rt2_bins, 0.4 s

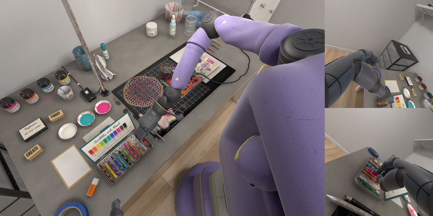R 467 -207 55, 29 22 -93, 68 64 36, 2, tips 20 52 96, 26 69 108, 7 69 108. L 514 95 328, 59 -67 -45, -62 -73 28, 83, tips 17 11 104, 26 -92 107, 7 -92 107. Camera 405 68 713, -1 -53 -85, -100 -1 2

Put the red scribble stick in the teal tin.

0 135 133 123 130 135 139 255 128 128 128 128 128 128 128 128 128 128 128 128 128 128 128 0 128 128 128 128 128 128 128 128 128
